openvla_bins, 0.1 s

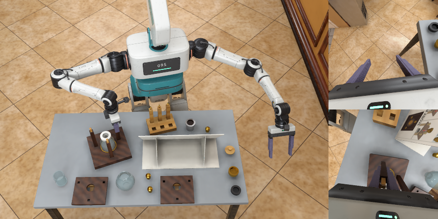R -262 103 1863, 2 62 79, 35 73 -59, 19. L 619 238 1809, 9 92 37, -99 12 -7, 96. Base. Camera 1655, -2 -62 -79

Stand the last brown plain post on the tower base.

128 129 129 128 128 128 0 128 128 128 128 128 128 191 128 128 128
